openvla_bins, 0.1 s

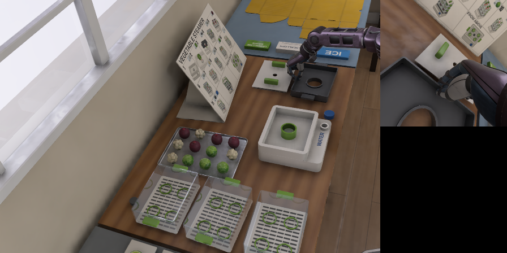R 424 -194 1658, 27 75 60, -86 -9 50, 0, tips 13 34 105, 20 45 106, 5 45 105, -8 34 55, -18 33 49. Base. Camera 1057, -13 -73 -67

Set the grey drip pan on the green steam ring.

128 128 128 128 128 128 0 129 131 125 127 126 127 128 126 127 128 128 127 128 128 128 128 128 128
